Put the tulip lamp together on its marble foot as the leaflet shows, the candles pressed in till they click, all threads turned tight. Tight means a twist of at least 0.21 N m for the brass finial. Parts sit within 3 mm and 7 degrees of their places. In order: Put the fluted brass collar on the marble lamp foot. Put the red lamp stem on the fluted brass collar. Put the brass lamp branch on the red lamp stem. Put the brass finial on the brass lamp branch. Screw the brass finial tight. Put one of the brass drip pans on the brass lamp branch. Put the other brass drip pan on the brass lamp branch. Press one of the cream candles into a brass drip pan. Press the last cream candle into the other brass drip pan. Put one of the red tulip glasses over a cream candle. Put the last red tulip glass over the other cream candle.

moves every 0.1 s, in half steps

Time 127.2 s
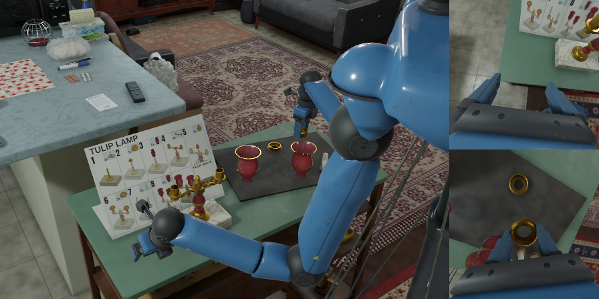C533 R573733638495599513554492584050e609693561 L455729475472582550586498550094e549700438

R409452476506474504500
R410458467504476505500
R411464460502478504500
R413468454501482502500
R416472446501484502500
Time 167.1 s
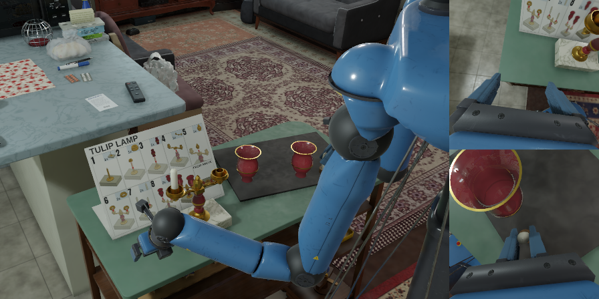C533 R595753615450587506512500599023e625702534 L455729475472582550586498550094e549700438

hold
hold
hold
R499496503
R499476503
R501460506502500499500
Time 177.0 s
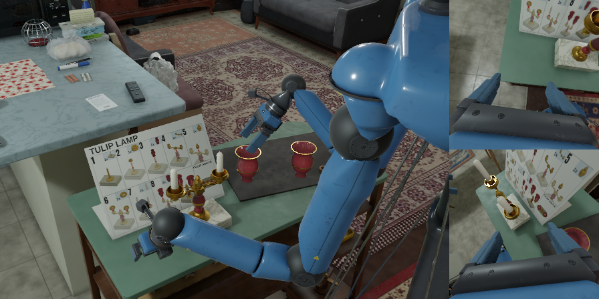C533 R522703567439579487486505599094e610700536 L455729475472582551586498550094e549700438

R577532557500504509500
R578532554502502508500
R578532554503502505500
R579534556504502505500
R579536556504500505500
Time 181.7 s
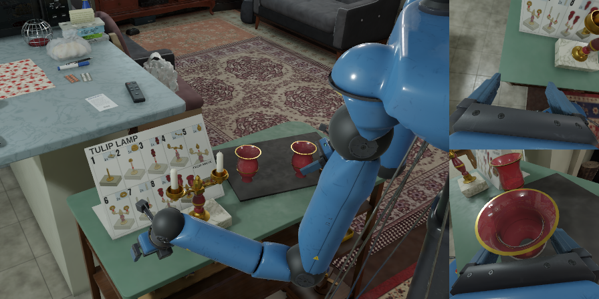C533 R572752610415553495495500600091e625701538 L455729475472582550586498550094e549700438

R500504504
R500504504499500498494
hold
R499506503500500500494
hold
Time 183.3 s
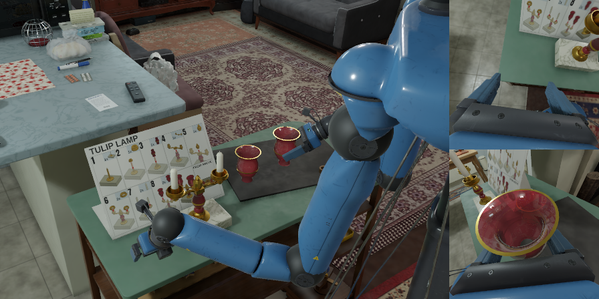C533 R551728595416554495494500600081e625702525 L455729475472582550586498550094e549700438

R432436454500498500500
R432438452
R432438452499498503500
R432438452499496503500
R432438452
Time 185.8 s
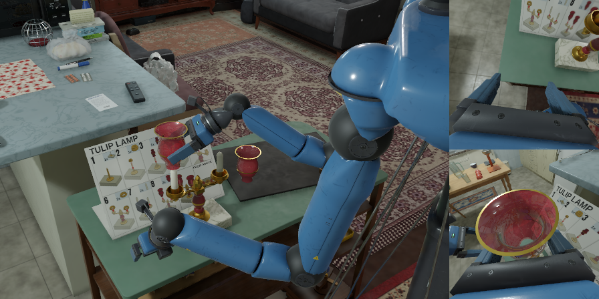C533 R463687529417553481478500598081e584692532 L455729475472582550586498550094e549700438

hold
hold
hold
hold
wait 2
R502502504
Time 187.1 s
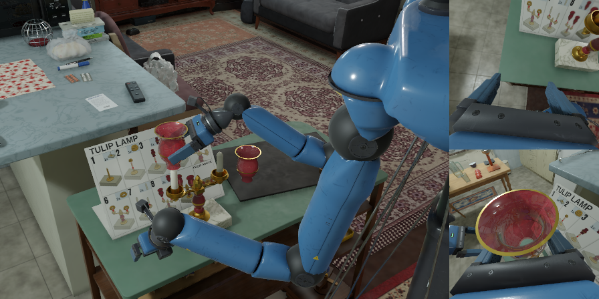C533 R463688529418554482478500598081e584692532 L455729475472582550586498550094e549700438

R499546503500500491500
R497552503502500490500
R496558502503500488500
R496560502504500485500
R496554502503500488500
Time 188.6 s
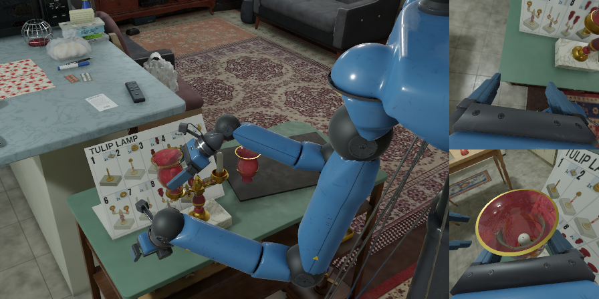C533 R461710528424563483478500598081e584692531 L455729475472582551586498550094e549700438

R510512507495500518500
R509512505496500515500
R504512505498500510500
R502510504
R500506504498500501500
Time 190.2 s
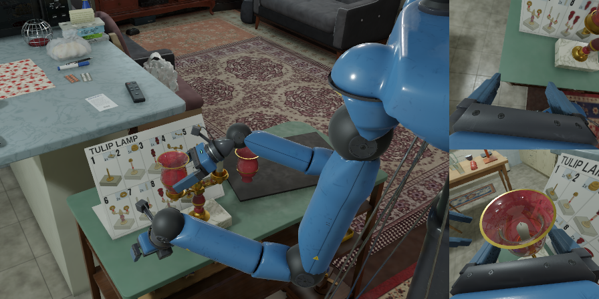C533 R466710529417553481478500598094e592696531 L455729475472582551586498550094e549700438

R549474515
R554468517
R557466522500502500500
R556466531500506500500
R560468549500514500500
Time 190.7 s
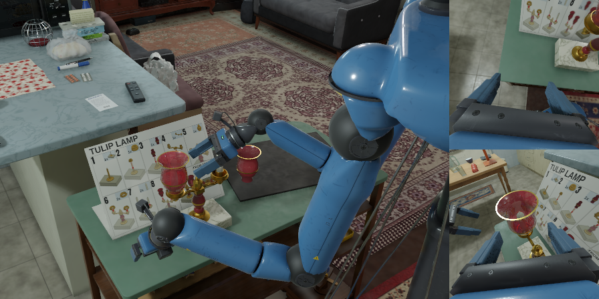C533 R481700535417553484481500598094e603699531 L455729475472582551586498550094e549700438

R568468566500520500500
R575474571499522503500
R579482571499524503500
R583496570500522500500
R587510568500520500500
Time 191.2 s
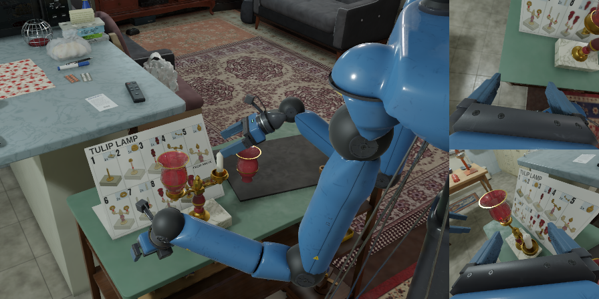C533 R503694553414552502502500600094e619702528 L455729475472582551586498550094e549700438

R587524563500520500500
R588534561500518500500
R586540557499516498500
R586544557501516497500
R582548559502516499500
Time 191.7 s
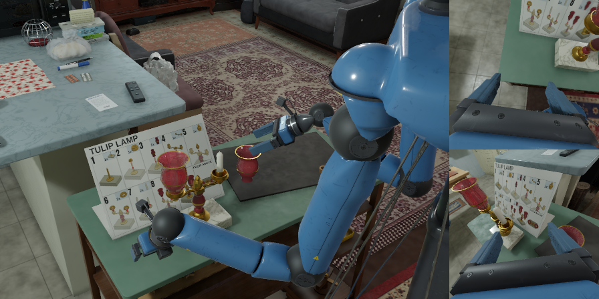C533 R528703567416552515518500598094e637701517 L455729475472582551586498550094e549700438

R576556560499516498500
R564568563499518498500
R552578569499520498500
R530588570499520498500
R511592567499518498500
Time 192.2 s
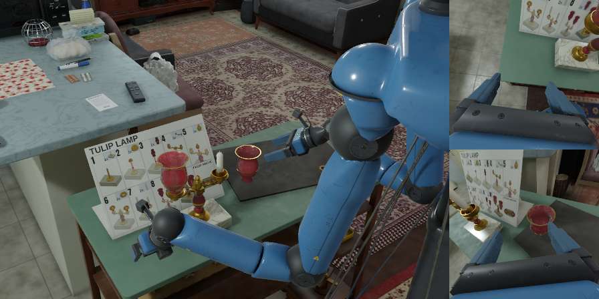C533 R541722584420552529534500594094e640699507 L455729475472582551586498550094e549700438

R492594563499518498500
R480590556499516498500
R474576545501512497500
R478558532499510498500
R487536519
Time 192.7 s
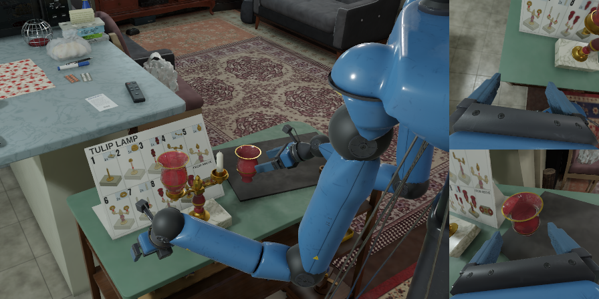C533 R536741595424553538545500589094e634701515 L455729475472582550586498550094e549700438

R495518509
hold
hold
hold
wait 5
R500508504
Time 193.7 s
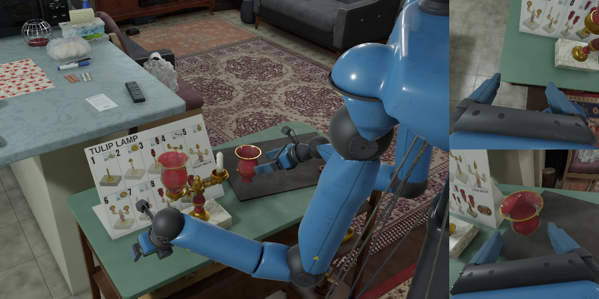C533 R536741595424553538545500589094e633701516 L455729475472582550586498550094e549700438

hold
hold
hold
R490514511
R477526522
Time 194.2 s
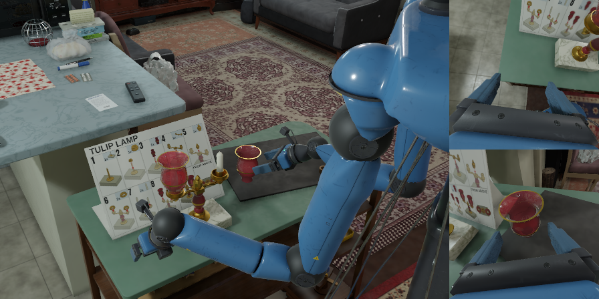C533 R534743597424553538545500589094e632701517 L455729475472582551586498550094e549700438

R466534527
R462536527
R461534525
R465530520
R474526516
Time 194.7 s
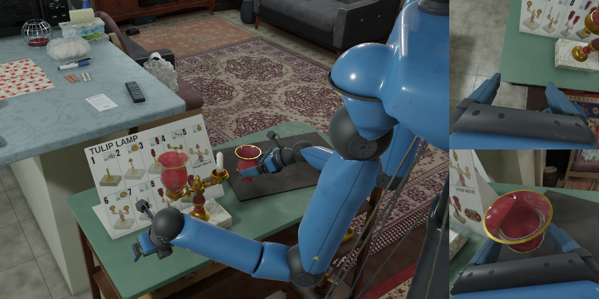C533 R524751602424553538545500589094e624702526 L455729475472582550586498550094e549700438

R482520513
R490514511
R497510508
hold
R500506504500502500500
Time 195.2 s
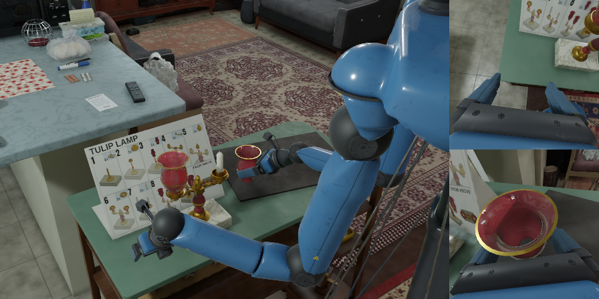C533 R522752604424553538545500589094e621702529 L455729475472582550586498550094e549700438

hold
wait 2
R500506504500500500494
hold
hold
R503506505500498500494
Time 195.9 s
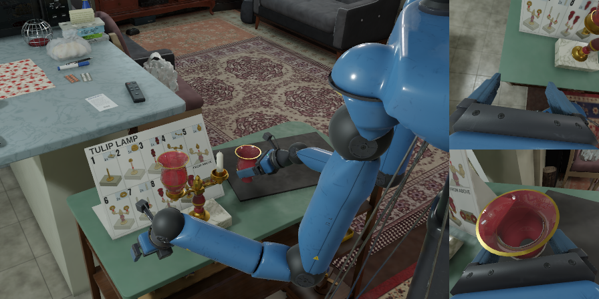C533 R521752603425553539546500589088e621702529 L455729475472582550586498550094e549700438

R503506505500498500494
R500506504499500498494
R500506504499500498494
R500506504500500500500
hold
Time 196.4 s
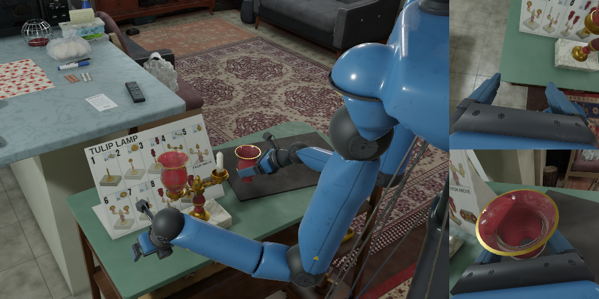C533 R521752604425553539546500589080e621702529 L455729475472582550586498550094e549700438

R502506504500500500494
R502498504
R501480502
R495460494500496500500
R491450480500492500500
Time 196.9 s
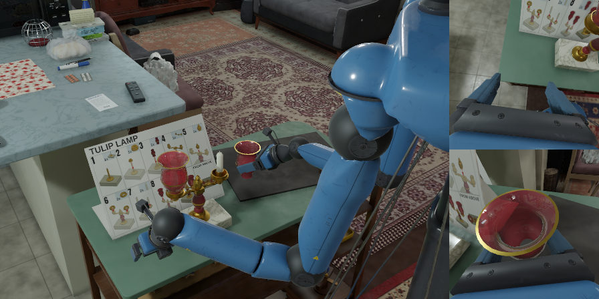C533 R520745602424553538544499590080e622702528 L455729475472582550586498550094e549700438

R484440466498488501500
R477430455498484501500
R474424453500482500500
R473422451500482500500
R475422450500482500500
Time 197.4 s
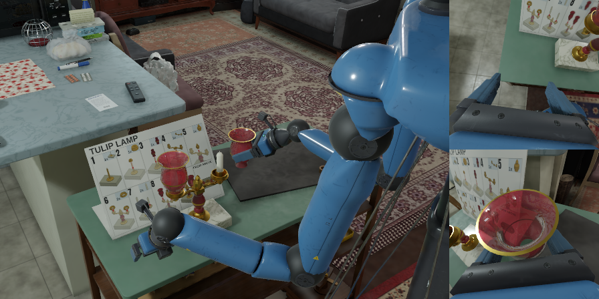C533 R514724588419553526530500595080e624702526 L455729475472582550586498550094e549700438

R475422450498482501500
R475422450498480501500
R473422451500478500500
R473420451500474500500
R475420450498474501500
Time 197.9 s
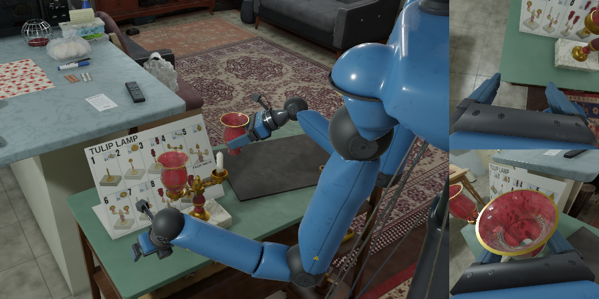C533 R507701574416553509511500599080e620702529 L455729475472582550586498550094e549700438

R475420450498472501500
R475420450500470500500
R469432444500470500500
R464456431500470500500
R464484433500474500500
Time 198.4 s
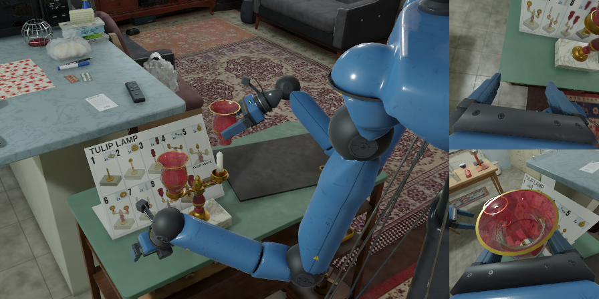C533 R499684557417554487484499599080e608700536 L455729475472582550586498550094e549700438

R473510451498482501500
R486520474498490501500
R494514492
R499508503
hold
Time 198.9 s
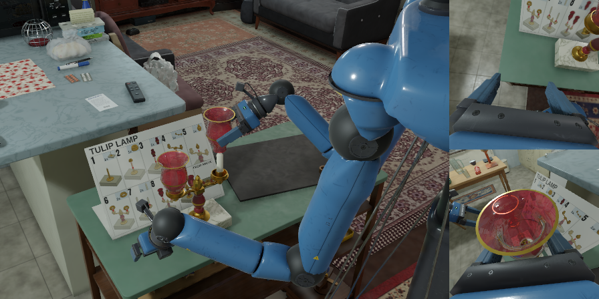C533 R496687551417553481478500597080e606700535 L455729475472582550586498550094e549700438

R500506504
hold
hold
hold
R500518504501500497500
R497534503500500496500
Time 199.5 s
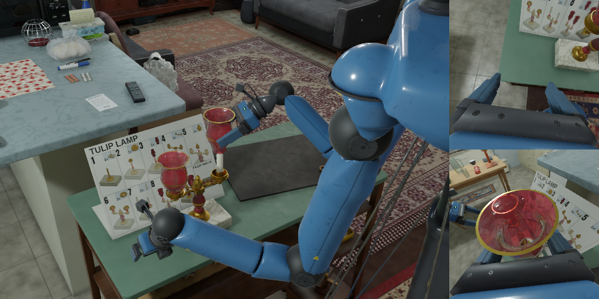C533 R496688551418554481478500597080e607700535 L455729475472582550586498550094e549700438

R497544503501500493500
R497552503504500489500
R496560502503500488500
R496560502502500486500
R497552503503500488500
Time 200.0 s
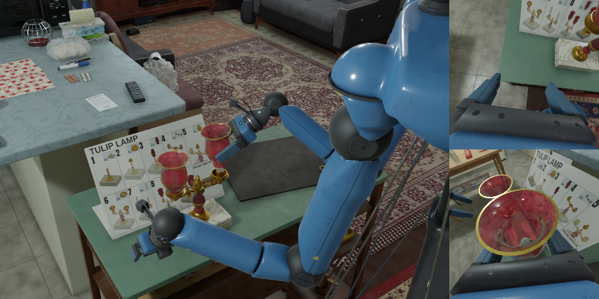C533 R495702551424562483478500597080e607700534 L455729475472582550586498550094e549700438

R497542503502500490500
R499530503
R499518503501500497500
R499510503
R497506503
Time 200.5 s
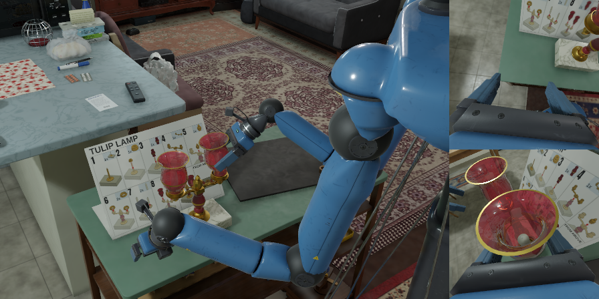C533 R495709551427566484478500597080e607700533 L455729475472582550586498550094e549700438

R497506503
R496506502498500501500
R499506503498500505500
R504508505497500512500
R508508507495500518500
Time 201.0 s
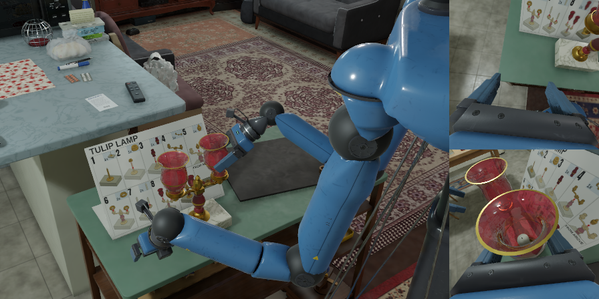C533 R494710550424563483478500597080e609700533 L455729475472582550586498550094e549700438

R510510507495500518500
R509514505496500515500
R506516504498500510500
hold
hold
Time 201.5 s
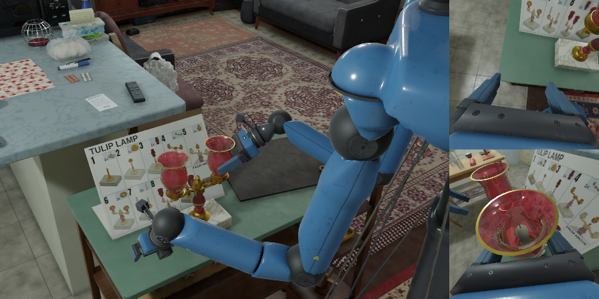C533 R496712551417553481478500597080e616701530 L455729475472582551586498550094e549700438

R500506504500500500500
hold
hold
R500506504500500500514
hold
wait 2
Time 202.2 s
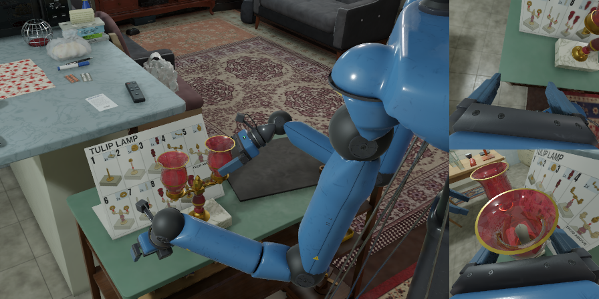C533 R496712551417553481478500597094e616701530 L455729475472582550586498550094e549700438

R502502504
R516494506
R531484510
R544476515
R551470516
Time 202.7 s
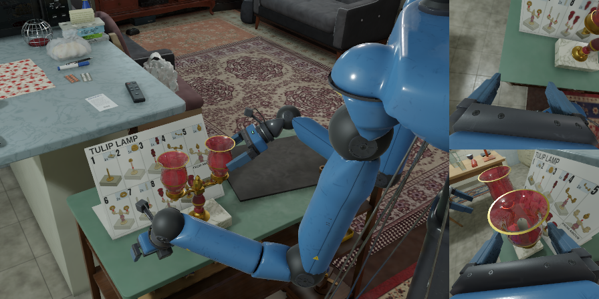C533 R504707553417553481478500598094e619702529 L455729475472582551586498550094e549700438

R554470517
R555468519
R559466519
R562466520
R551474516
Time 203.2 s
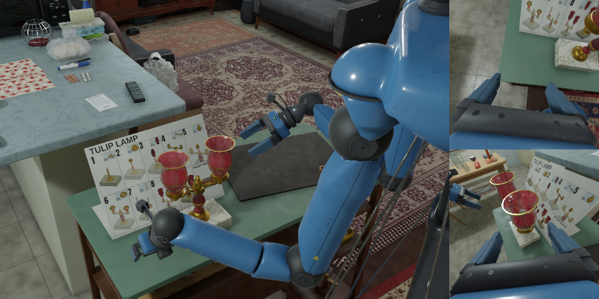C533 R521697556417553482478499598094e626702525 L455729475472582551586498550094e549700438

R535482513
R518492509
hold
hold
hold
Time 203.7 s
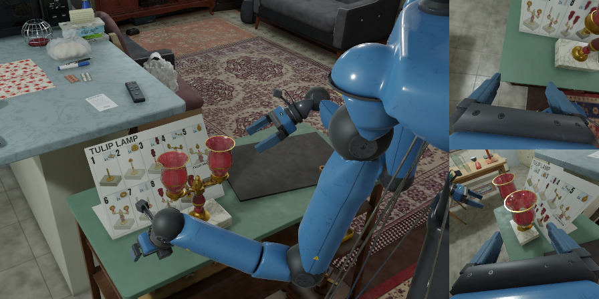C533 R524695557417553481478500598094e627702524 L455729475472582550586498550094e549700438

hold
hold
hold
hold
hold
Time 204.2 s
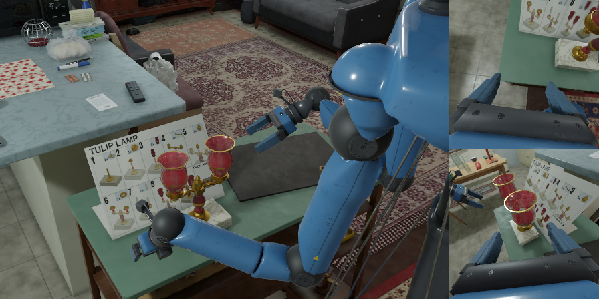C533 R524694557417553481478500597094e627702524 L455729475472582550586498550094e549700438

hold
hold
hold
hold
hold
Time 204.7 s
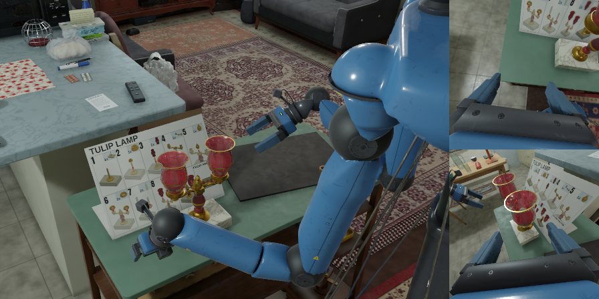C533 R524695557417553481478500597094e627702524 L455729475472582550586498550094e549700438

done
